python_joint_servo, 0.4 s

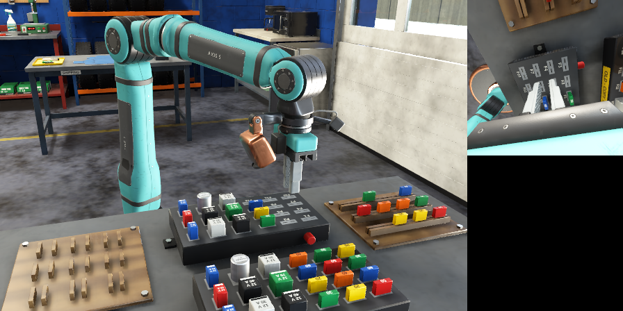R joints -33 -4 102 0 82 119, 529 306 89, 0 -1 -100, 100 7 0, 18. Camera 1283 1 460, -91 22 -36, 23 97 0
arm.servo_j([-0.580, -0.062, 1.776, -0.004, 1.429, 2.082])
arm.gripper.move(0.018)

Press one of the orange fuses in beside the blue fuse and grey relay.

arm.servo_j([-0.712, 0.066, 1.650, 0.001, 1.425, 2.212])
